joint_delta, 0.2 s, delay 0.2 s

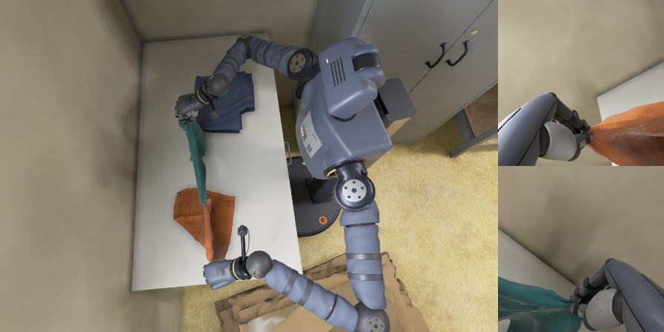R joints 44 54 -39 130 33 -86 58, 524 -232 1058, 24 3 -97, 97 -7 24, 0, tips 16 38 124, 22 52 126, 5 51 126, -13 47 122, -27 49 109. L joints 71 80 -74 124 46 -54 59, 529 324 1048, 24 -5 -97, -97 -1 -24, 0, tips 23 -44 123, 23 -56 127, 6 -43 121, -12 -47 122, -28 -49 109. Torso joints 736. Base. Camera 391 344 2025, -6 -33 -94, -97 24 -2

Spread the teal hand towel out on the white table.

R492501498503492504504500t506542475i495472485m501486492r500500500l500500500 L496500498500495503503500t499464477i496532484m499504498r500500500l500499500 B500500500
